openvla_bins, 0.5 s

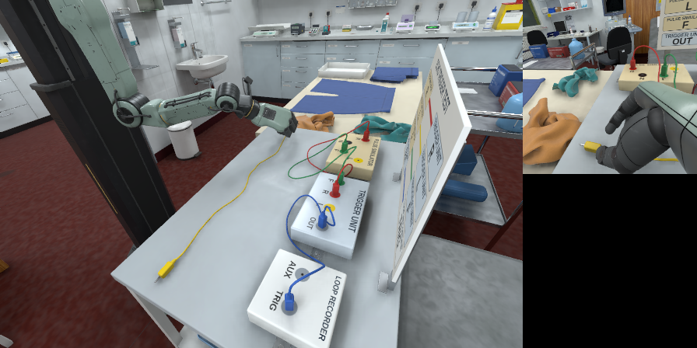R 96 -177 885, 37 23 90, 88 22 -42, 11, tips 20 35 149, 21 78 150, 8 53 89, -14 49 80. Base. Camera 433, -8 -80 -59

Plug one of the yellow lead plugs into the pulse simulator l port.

138 135 153 128 128 128 26 128 128 128 128 128 128 128 128 128 128 128 128 128 128 128
